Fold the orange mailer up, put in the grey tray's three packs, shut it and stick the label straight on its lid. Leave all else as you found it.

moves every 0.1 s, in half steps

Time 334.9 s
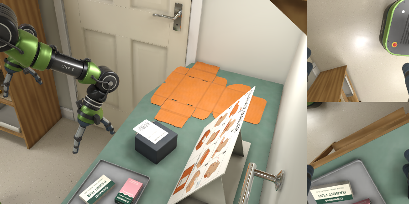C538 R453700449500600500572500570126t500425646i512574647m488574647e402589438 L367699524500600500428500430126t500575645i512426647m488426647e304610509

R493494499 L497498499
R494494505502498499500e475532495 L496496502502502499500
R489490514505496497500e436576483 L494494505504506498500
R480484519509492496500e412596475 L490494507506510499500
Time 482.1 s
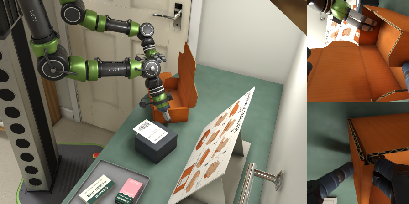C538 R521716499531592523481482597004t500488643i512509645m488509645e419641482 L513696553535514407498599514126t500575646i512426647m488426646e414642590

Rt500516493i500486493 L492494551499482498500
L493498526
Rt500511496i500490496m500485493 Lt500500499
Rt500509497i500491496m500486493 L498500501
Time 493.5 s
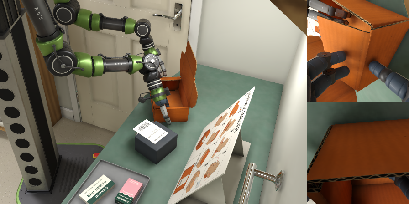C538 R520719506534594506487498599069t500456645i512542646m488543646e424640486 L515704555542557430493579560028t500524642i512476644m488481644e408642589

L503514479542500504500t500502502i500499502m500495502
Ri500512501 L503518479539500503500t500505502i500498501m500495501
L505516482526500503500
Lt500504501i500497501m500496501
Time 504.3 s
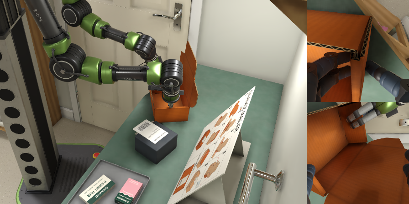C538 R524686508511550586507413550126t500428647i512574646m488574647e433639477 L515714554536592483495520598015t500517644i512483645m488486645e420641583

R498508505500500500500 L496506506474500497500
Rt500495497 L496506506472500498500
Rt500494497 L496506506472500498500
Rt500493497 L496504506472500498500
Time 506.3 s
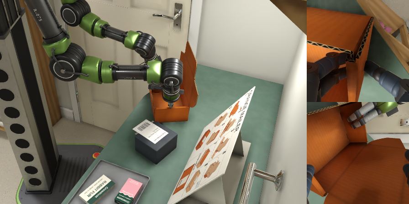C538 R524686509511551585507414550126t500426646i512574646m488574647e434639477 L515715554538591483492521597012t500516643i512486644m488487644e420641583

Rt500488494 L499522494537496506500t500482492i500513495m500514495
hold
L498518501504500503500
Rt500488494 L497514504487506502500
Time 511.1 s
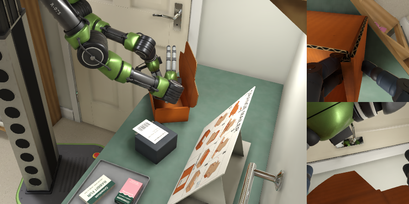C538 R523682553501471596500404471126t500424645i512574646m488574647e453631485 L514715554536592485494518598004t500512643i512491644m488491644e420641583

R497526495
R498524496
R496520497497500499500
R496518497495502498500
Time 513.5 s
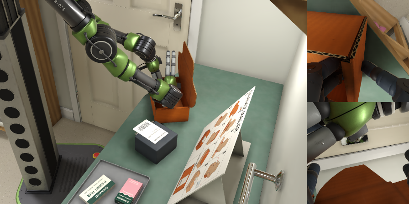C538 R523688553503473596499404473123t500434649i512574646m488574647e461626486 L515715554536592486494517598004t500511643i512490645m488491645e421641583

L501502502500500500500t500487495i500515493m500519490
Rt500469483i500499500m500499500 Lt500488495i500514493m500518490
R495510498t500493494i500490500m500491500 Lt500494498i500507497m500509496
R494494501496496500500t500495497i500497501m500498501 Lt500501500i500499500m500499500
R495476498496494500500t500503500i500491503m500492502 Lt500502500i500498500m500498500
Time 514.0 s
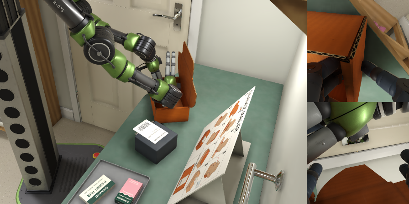C538 R523688553503473596499404473115t500437649i512569647m488569647e458628486 L515715555536592486494517598004t500511643i512490645m488490645e421641583

R494460492494494501500t500516502i500484503m500483503 Lt500503500i500498500m500498500
R491452478491498500500t500526502i500477503m500476503 Lt500504500i500497500m500497500
R488452461488500499500t500522501 L493496499498500501500t500506501i500494500m500493500
R489462434485502501500t500487496i500508497m500509497 L493494499500498500500t500507502i500493501m500493501
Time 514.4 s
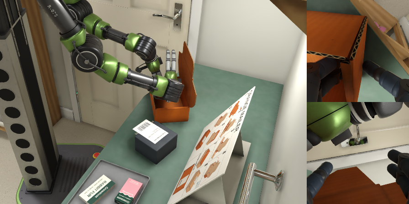C538 R522681550501479598500402479076t500456650i512549650m488549651e446634483 L515716555536592486494517598013t500516643i512486645m488486645e420641583

R494476407479504502500t500486497i500509497m500510497 L496492500503496501500t500505502i500494501m500494501
R495488386471506505500t500481496i500513496m500513496 L500490500507496501500i500496501m500496501
R496492379465510506500i500506498 L501488497507496501500t500502501
R493492378459512507500 L497474499
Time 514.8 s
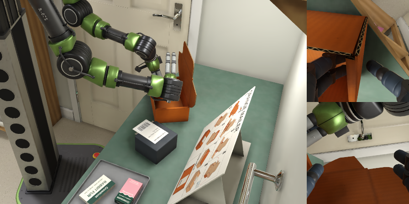C538 R522678535504492600501400492103t500440647i512559647m488560648e437638478 L514714555536593489492515599024t500521645i512480646m488480646e421641582

R491494379457512508500 L492452502501500502500
R488494381457512508500i500501500 L487434506497500504500
R489498383457512508500 L487428506
R489500383455512509500 L488430508493500504500
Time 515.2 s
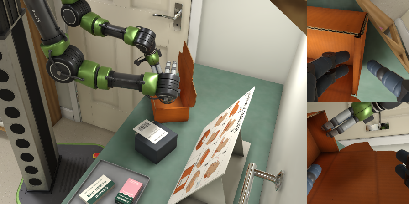C538 R521678511512521597507402520109t500437646i512562647m488562647e431639475 L513704555534593489491515599025t500522645i512480646m488480646e419641583

R489502383455512509500 L489436510489500505500
R485504385455512509500 L491448522480498505500
R479506385454510507500 L494462537470496506500
R474508388454510507500 L493476548459494507500
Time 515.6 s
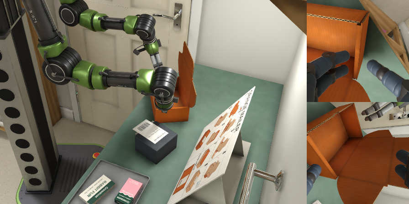C538 R519679490518547587514412545109t500437646i512562647m488562647e428640473 L512695558532593480490525596025t500522645i512480646m488480646e416642586

R468508391455510509500 L493482553454492507500
R465510393455512509500 L493484553452492506500
R460512393455512509500 L493484553453490505500
R457516394455512509500 L494484552454490507500
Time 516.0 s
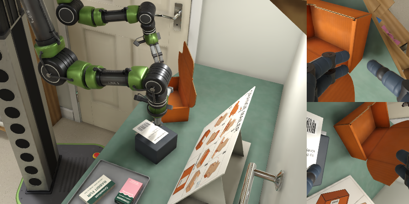C538 R514681473520566572520425563109t500437646i512562647m488562647e425640473 L511692565530586458485547587025t500522645i512480646m488480646e411642589

R453520396455512509500 L494486552454490507500
R451522397454512507500 L492486551454492507500
R452526399453512508500 L492488551454492507500
R450528400453510510500 L494488541462494505500
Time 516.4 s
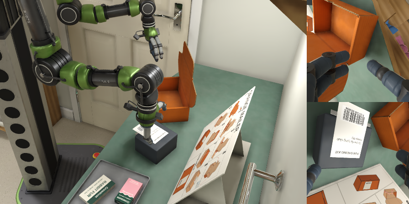C538 R506686451522585547530448580109t500437646i512562647m488562647e420641474 L509689575529571436477571567025t500522645i512480646m488480646e411642590

R453532401453512510500
R451534401455512509500
R452538403454512507500
R451540401455512509500
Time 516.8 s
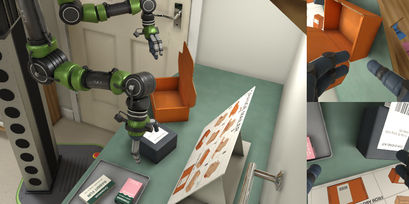C538 R498691433520596522538472588109t500437646i512562647m488562647e416642475 L509688578530564429476577559025t500522645i512480646m488480646e412642590

R452542403453510510500
R451544401460510509500
R450546400470506506500
R460538419481504503500
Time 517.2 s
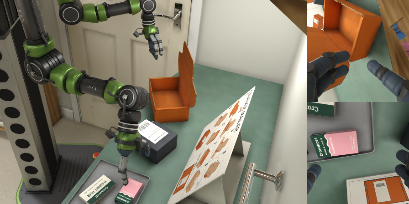C538 R490699415516599497545495589109t500437646i512562647m488562647e414642476 L509688578530564430476577560025t500522645i512480646m488480646e412642590

R476524452489502501500
hold
hold
R498500501
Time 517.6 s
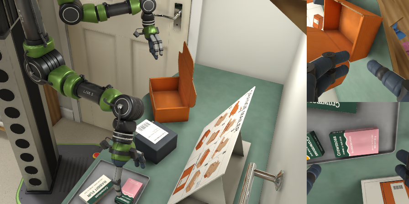C538 R487702409516598493546499589109t500437646i512562647m488562647e414642476 L509688577530564430476576560025t500522645i512480646m488480646e412642590

hold
hold
R494534501500502500500
R491566500
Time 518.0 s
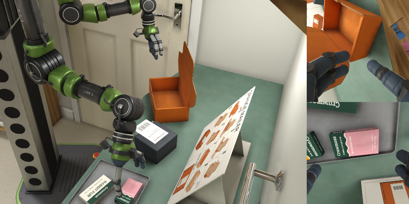C538 R487703409516598493546499589109t500437646i512562647m488562647e414642476 L509688577530564430476576560025t500522645i512480646m488480646e412642590

R489578501
R494566501500502500500
R496554502
R498544501
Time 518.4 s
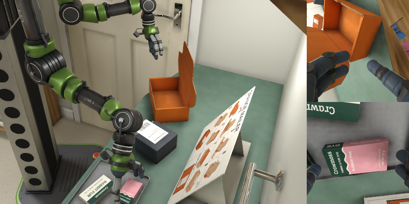C538 R486716409515599493547499588109t500437646i512562647m488562647e415642475 L509688577530564430476576560025t500522645i512480646m488480646e412642590

R498528501
hold
hold
R498500501
hold
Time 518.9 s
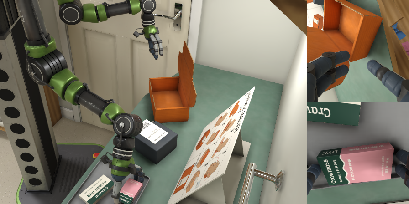C538 R486719409516598493547499588109t500437646i512562647m488562647e416642475 L509688577530564430476576560025t500522645i512480646m488480646e412642590

Rt500504500i500496500m500496500
Rt500505500i500495500m500495500
Rm500495500
Rt500505500i500495500m500495500
Rt500505500i500494500m500495500
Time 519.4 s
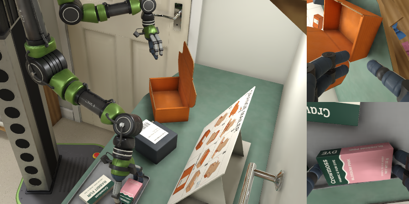C538 R486719409516599493547499588100t500442646i512559646m488557646e416642475 L509688578530564430475576560025t500522645i512480646m488480646e412642590

Rt500505500i500494500m500495500
Rt500505500i500494500m500495500
Rt500499500i500494500m500499500
Rt500499500i500493501
Ri500493501
Ri500493501
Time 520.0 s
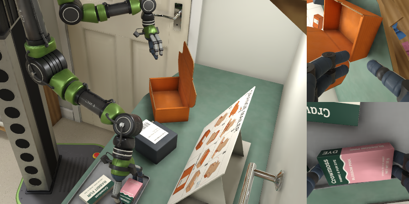C538 R486719409516599493547499588094t500443645i512553646m488555646e416642475 L509688578530564430476576560025t500522645i512480646m488480646e412642590

Rt500503500i500497500m500498500
Rt500508501i500494501m500494501
Rt500512501i500491501m500491501
Rt500513501i500489501m500490501
Ri500488500m500490500
hold
Rt500511500m500489500
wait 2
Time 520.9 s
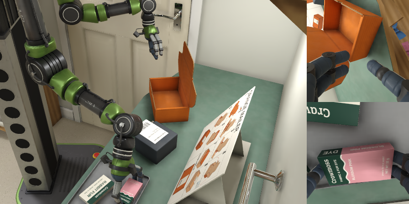C538 R486719409516599493547499588090t500446646i512552646m488553646e416642475 L509688578530564430476576560025t500522645i512480646m488480646e412642590

hold
R498490501
R498476501
R500454500
R502436504
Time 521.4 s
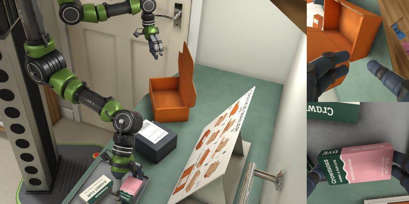C538 R486715409516598493547499588090t500446645i512552646m488553646e415642475 L509688577530564430476576560025t500522645i512480646m488480646e412642590

R511422526
R522416554500498500500
R535420579500492500500
R541426591500486500500
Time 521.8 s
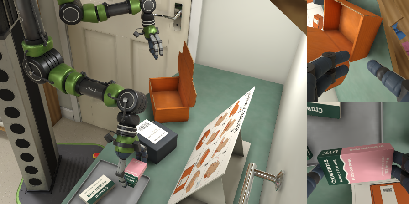C538 R490701418516598492545500589090t500446645i512552646m488553646e412642477 L509688577530564430476576560025t500522645i512480646m488480646e412642590

R545440600500482500500
R548452606502480499500
R551464611503480501500
R552472613503480501500
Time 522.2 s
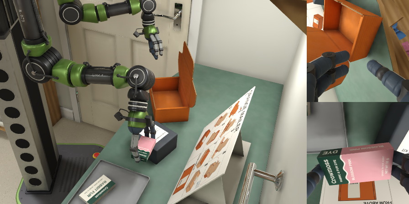C538 R498693437516598494534500594090t500446645i512552646m488553646e411642478 L509688577530564430476576560025t500522645i512480646m488480646e412642590

R552478615502480499500
R552482615502480499500
R552484615502478499500
R552484615502478499500
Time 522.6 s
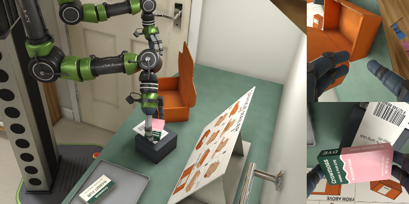C538 R508689457517598496523500597090t500446645i512552646m488553646e415642479 L509688578530564430475576560025t500522645i512480646m488480646e412642590

R551486616502478499500
R548488619502480499500
R545490618502480499500
R542492620502480499500
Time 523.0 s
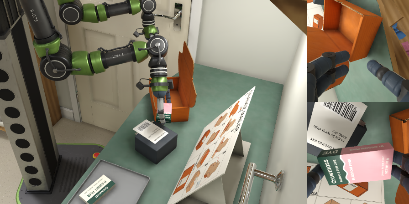C538 R516688477518598498511500599090t500446645i512552646m488553646e422641481 L509688578530564430475576560025t500522645i512480646m488480646e412642590

R534496622502480499500
R526500624501478502500
R517506623501478502500
R510512624502478499500
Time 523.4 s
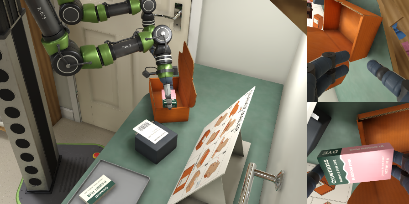C538 R520688499517599500498500600090t500446645i512552646m488553646e429640486 L509688578530564430475576560025t500522645i512480646m488480646e412642590

R509518623502480499500
R512522623502482499500
R516524622502486499500
R518524616
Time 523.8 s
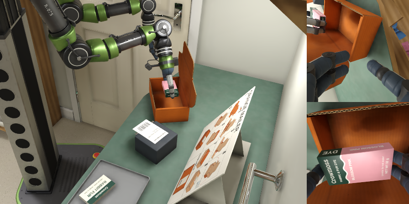C538 R523692521517598502488500599090t500446645i512552646m488553646e435637493 L509688578530564430475576560025t500522645i512480646m488480646e412642590

R513516581
hold
R500500509
hold
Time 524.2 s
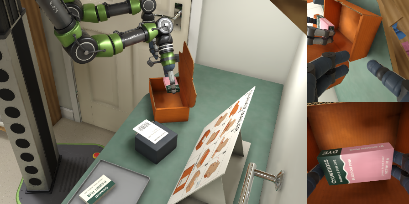C538 R524694529517598503487500599090t500446645i512552646m488553646e439635498 L509688578530564429476577560025t500522645i512480646m488480646e412642590

hold
hold
hold
R499498498
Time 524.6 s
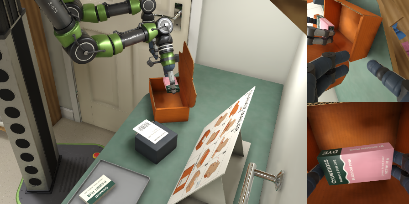C538 R524694528518598503487499599090t500446645i512552646m488553646e439635498 L509688578530564430476577560025t500522645i512480646m488480646e412642590

hold
hold
R516520496
R532542497
R537562497
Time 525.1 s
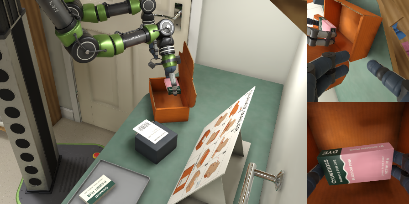C538 R526697528517598503487499599090t500446645i512552646m488553646e441634499 L509688578530564430476577560025t500522645i512480646m488480646e412642590

R529570499
R515576499
R504576498500500500500
R497564499
